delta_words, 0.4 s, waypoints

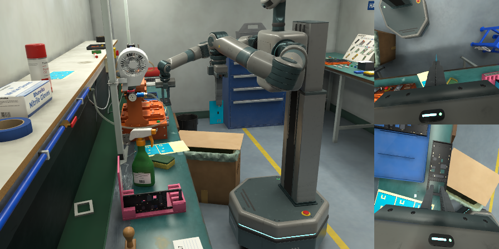R -164 605 2213, -3 95 31, 99 0 12, 20. L 123 395 1400, 0 100 0, 13 0 -99, 0. Base. Camera 632, -1 33 94, 100 3 0

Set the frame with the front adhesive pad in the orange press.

R down 14 tipaway 0 L right 0 tipaway 0 close 1 B500500500
